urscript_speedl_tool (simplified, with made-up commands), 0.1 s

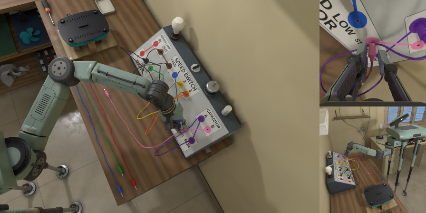R 182 892 295, 51 83 -23, 85 -53 -3, 18. Base. Camera 1008, 9 91 40, 100 -10 0

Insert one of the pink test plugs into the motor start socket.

speedl(in_tool([-0.002, -0.002, -0.008, 0.00, 0.00, 0.00]), a=5)
rq_move(216)
set_base([0.000, 0.000, 0.00])
